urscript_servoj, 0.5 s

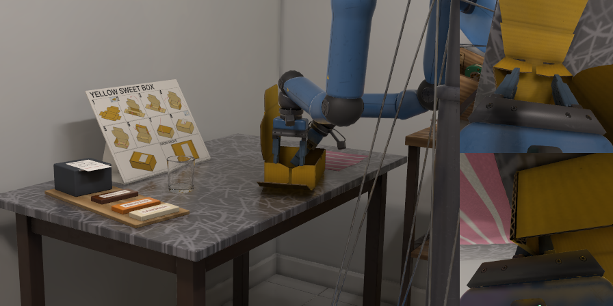R joints -7 -4 89 15 -55 -30, 511 -118 778, 48 27 -83, -51 86 -2, 15. L joints -27 -1 101 -1 -100 -35, 392 58 827, 2 1 -100, 88 47 2, 66. Torso joints 727. Base. Camera -895 1571 1271, 70 -69 -21, -70 -71 1
servoj([-0.1174, -0.0621, 1.5472, 0.2596, -0.9537, -0.5172]) # right
rq_move(215) # right
servoj([-0.4731, -0.0186, 1.7712, -0.0145, -1.7452, -0.6114]) # left
rq_move(76) # left
set_torso([0.727])
set_base([0.000, 0.000, 0.0000])

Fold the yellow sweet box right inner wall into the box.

servoj([-0.1033, -0.0903, 1.5235, 0.3192, -0.8191, -0.5867]) # right
rq_move(227) # right
servoj([-0.4653, -0.0188, 1.7280, -0.0031, -1.7103, -0.6192]) # left
rq_move(71) # left
set_base([0.000, 0.000, 0.0014])
